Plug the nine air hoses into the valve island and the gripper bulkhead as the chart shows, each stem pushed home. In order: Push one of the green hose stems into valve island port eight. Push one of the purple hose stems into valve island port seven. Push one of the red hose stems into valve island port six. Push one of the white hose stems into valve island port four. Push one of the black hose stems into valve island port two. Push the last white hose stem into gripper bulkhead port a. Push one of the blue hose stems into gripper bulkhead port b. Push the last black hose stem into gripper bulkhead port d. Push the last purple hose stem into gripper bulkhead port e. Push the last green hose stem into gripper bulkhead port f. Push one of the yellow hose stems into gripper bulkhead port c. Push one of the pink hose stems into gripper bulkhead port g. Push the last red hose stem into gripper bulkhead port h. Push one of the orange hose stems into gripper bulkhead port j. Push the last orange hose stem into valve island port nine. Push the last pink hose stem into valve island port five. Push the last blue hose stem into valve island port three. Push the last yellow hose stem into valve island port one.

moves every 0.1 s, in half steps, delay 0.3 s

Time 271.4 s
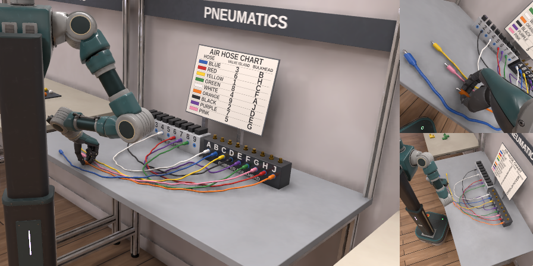C519 R399675657499600501561499579009t516537623i523561624m506560624r490540562l479540556e455614594

Rm500493498r500501497l500501498
hold
hold
R498492499r500501499l500501499
R500482500
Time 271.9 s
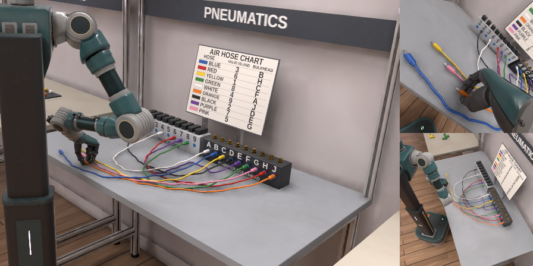C519 R399674657499600501561499579009t516536623i523560625m506560624r490541558l479540553e455614594

R508468502500502500500
R520456504500506500500r499501499e520486504
R537448507500514500500e527482506
R551446510498522499500e525480500
R560454511497530501500e520480493
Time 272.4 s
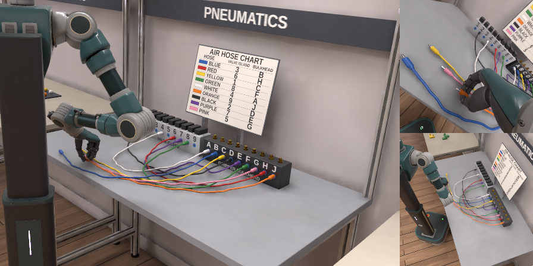C519 R400669657499600501562500579009t516536623i523560624m506559625r490542557l478542551e456614594

R567468512499538502500e515484490
R573484513500544500500e508490486
R577494513498548499500e499496486
R580502513498552499500e492502486
R579504514500552500500e490506490
